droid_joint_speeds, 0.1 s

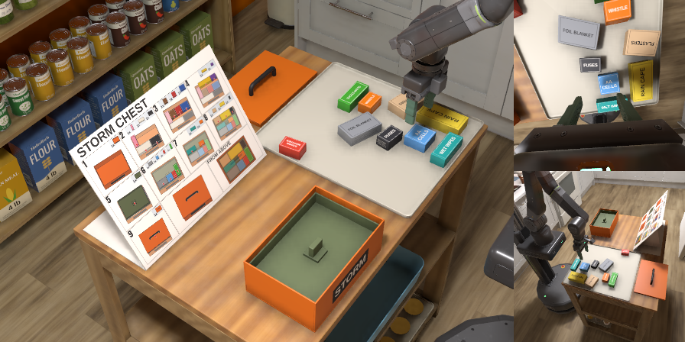R joints 6 31 104 0 44 -1, 452 -105 124, 1 0 -100, -9 -100 -1, 64. Torso joints 506. Camera -39 1092 1215, 44 -54 -71, -80 -60 -4

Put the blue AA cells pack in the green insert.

[0.18, 0.36, 0.02, 0.00, -0.39, -0.46, 0.42, 0.001]
